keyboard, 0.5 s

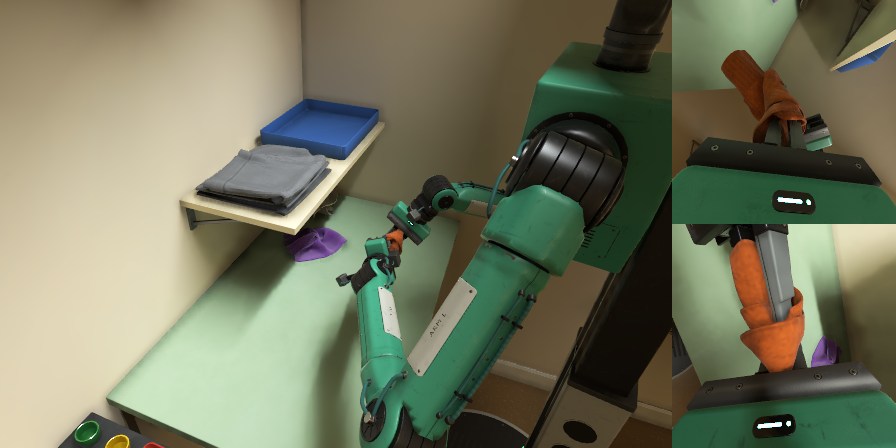R 143 716 942, -61 79 -6, -74 -55 38, 14. L 143 687 901, 26 28 92, -27 -90 35, 8. Base. Camera 953, 1 56 83, 100 -2 0

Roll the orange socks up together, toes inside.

R> x2 L> a5 r4 s15 i2 e2 j6
